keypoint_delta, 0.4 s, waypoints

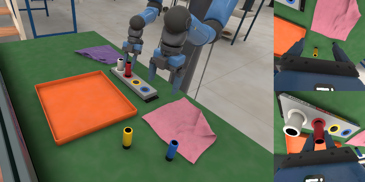R 3 475 860, -12 94 -32, 94 0 -34, 35. L 130 354 534, 0 100 0, 73 0 -68, 94. Base. Camera 569, 6 60 80, 99 -10 0

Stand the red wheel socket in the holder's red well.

R500517501532500487467500511 L500500500 B500500500
